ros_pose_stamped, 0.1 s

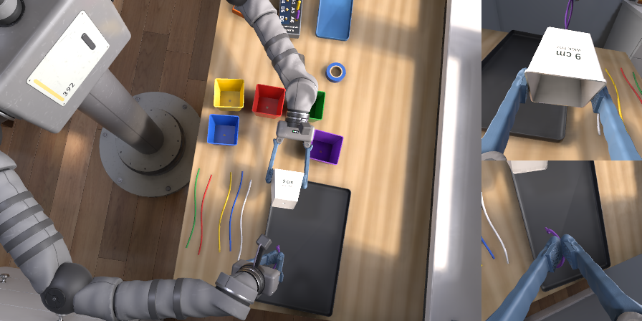R 714 -106 200, 24 41 -88, 88 30 38, 0. L 630 87 124, 40 -87 -30, -91 -42 0, 83. Camera 592 -81 1211, -9 13 -99, 83 56 0
right_pose: {position: {x: 0.7141, y: -0.1062, z: 0.1996}, orientation: {x: -0.538, y: -0.807, z: -0.243, w: 0.015}}
right_gripper: {position: 0.0000}
left_pose: {position: {x: 0.6303, y: 0.0869, z: 0.1242}, orientation: {x: 0.680, y: -0.436, z: 0.497, w: 0.318}}
left_gripper: {position: 0.0829}

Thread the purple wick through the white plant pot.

left_pose: {position: {x: 0.6290, y: 0.0908, z: 0.1242}, orientation: {x: 0.679, y: -0.436, z: 0.497, w: 0.319}}
left_gripper: {position: 0.0736}
